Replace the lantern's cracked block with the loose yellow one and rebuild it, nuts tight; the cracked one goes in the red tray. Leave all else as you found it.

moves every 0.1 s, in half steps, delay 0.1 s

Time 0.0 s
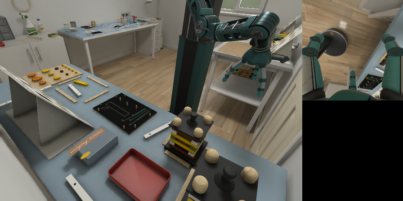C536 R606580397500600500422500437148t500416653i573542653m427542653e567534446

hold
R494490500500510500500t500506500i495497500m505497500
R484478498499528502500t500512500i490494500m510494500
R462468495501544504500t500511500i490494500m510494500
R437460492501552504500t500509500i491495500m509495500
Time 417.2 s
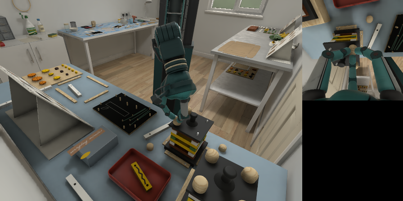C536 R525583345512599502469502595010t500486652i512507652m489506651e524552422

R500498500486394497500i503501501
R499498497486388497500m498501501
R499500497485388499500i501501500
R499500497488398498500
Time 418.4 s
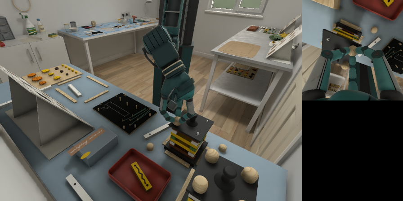C536 R525585345512599502440506579017t500483653i515509653m485509653e521550418

R500498500506568502500i493496498m506497498
R498490499502520501500
R498492499496460501500t500500498i499500500m500500499
R500498500490414498500t500498497i501501500m497502500
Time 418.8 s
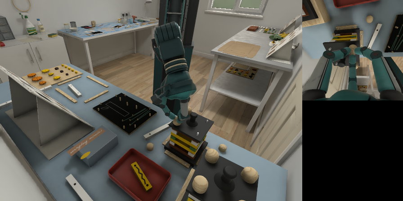C536 R525583345512599502469502595010t500486653i512507652m489506652e524552422

R500500500486394497500t500495497i504502501m496502501
R499498497485390499500t500498500i504503501
R499498497485390499500t500500501i502501500
R499500497486398497500i499500500
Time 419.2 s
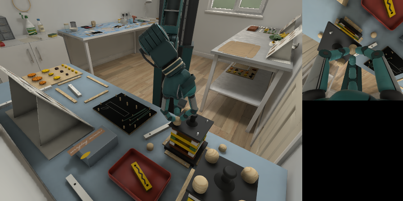C536 R525583346511599501411509545018t500483651i516509653m486508652e519548415

R501510498492436497500t500501501
R503518499498484499500
R502514501506542500500m501500500
R502508501512588502500t500501500i498499499m502499500
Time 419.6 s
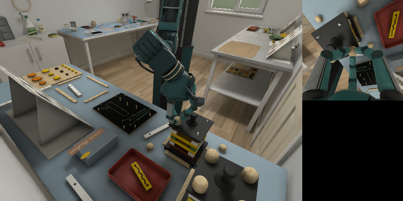C536 R525585345512599501402512513018t500483653i515509653m485509653e517544408

R502508501514610503500t500502500i497498499m504498500
R502508501515614501500t500503500i496497498m505497499
R502508501513614500500t500504500i494497498m506496499
R502506501512606502500t500505499i493496497m507496497
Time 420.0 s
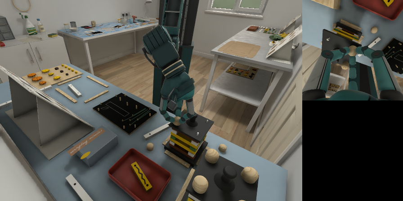C536 R525585345512599502440506579018t500483653i515509653m485509654e521550418

R500498500508568503500t500505498i492495497m508495496
R500490500502518501500
R498492499494460500500t500500499i499500500m499500499
R498498499490414498500t500498499i502501500m495503501
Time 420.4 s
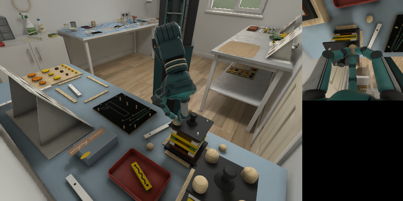C536 R525583346512599502469502595009t500487652i512507652m490506651e524552422

R499500497486396497500t500497500i504502500m491505502
R499498497486390497500t500499500m496502501
R501498498485388499500i501500500m501500500
R501500498486396497500
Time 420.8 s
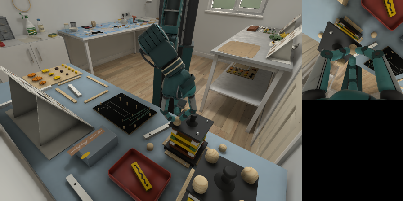C536 R525583346512599502411510545019t500484652i515509652m483510653e519548415

R501500498492436497500
Ri499499500
R500498500500498500500
hold
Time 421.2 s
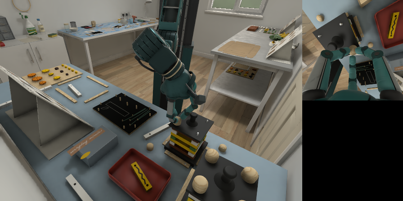C536 R525583345512599501401512507016t500484652i514508652m486508652e517544408

R500502500
R500512500
R500518500502508501500
R500514500506546502500
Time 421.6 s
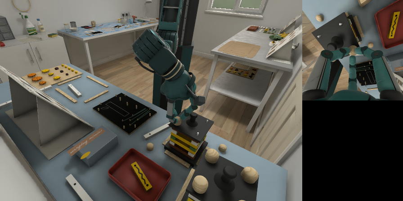C536 R525584345512599501401512508016t500484652i514508652m486508652e517544408

R502510501510588502500t500500501i500500501
R501508503513608500500t500501501m503498500
R502508501515612501500t500502501i499499501m504498500
R502508501514612503500t500504500i497498500m505497500
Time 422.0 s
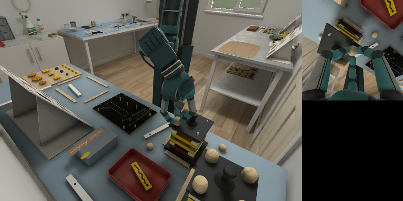C536 R525585345512599501425508566018t500483653i516509653m485509653e519548416

R502506501512604502500t500505498i495497498m506497499
R500498500506566500500t500506497i493496497m507496498
R500490500502518501500
R500492500496460501500t500501499i498499498m500500498
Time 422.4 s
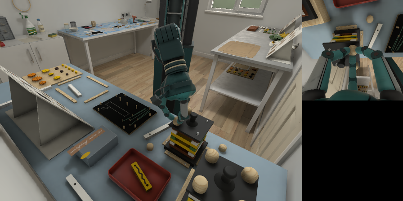C536 R525584346513599501474502597015t500485653i514508653m487508654e524552422

R498498499489414500500t500498500m498501497
R498500499487394500500i502501499m496502499
R501498498486390497500i502501500m498501501
R501498498486388497500
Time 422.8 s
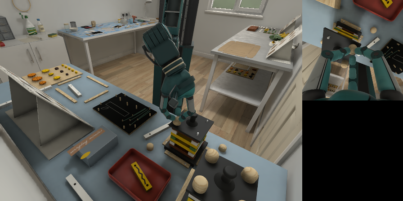C536 R525583346511599502423508563014t500484652i513508652m487508651e521550418

R499500497488396498500i500500501
R501510498492436497500
R503518499498484499500
R502514501506542500500
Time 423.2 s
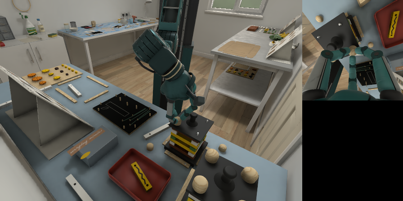C536 R525584345512599501401512508016t500484652i514508652m486508653e517544408

R502510501512588502500
R502508501515610501500t500501501m502499500
R502508501515614501500t500502501i498499500m503498500
R502508501515614501500m504498499
